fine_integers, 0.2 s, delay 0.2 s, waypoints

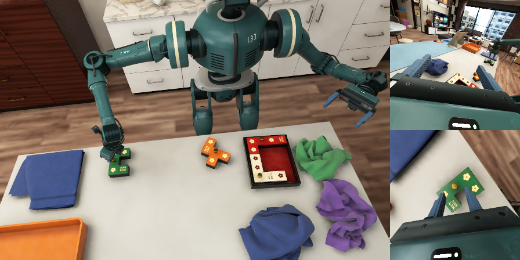R 327 -545 861, -15 -31 -94, -90 44 0, 46. L 398 332 1079, 56 -83 -7, -83 -56 -2, 110. Base. Camera 905 -179 1785, -58 0 -81, 9 99 -6
32696,-54533,86122,15002,-24037,2616,4577,39832,33180,107874,16932,-9190,15924,11000,0,0,0

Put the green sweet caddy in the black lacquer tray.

32426,-55334,83637,15016,-24026,2623,4577,39838,33162,107910,16929,-9192,15924,11000,-29,41,0
